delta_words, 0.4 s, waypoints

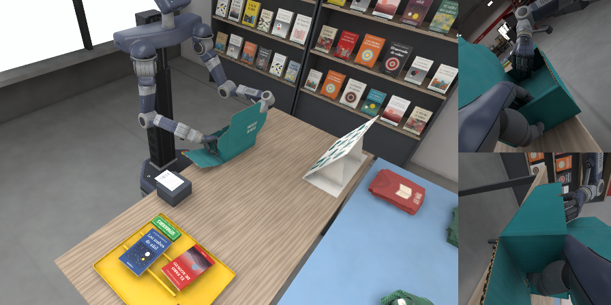R 17 1069 1196, 55 74 -39, 68 -12 72, 0, tips 16 42 122, 21 54 126, 3 53 126, -13 54 120, -28 53 109. L 162 1049 1372, -18 96 -19, 66 26 70, 19, tips 15 -35 124, 21 -68 125, 4 -69 124, -12 -70 122, -28 -70 110. Base. Camera 1088, 5 66 75, 100 -7 0

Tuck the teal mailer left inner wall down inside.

R down 12 away 2 tipnear 1t503529485i498480491m501491495r500500500l501499500 L down 3 near 2 tipaway 12 tipright 12 open 4t500501500i499497500m500497500r500497500l499497500 B500500500
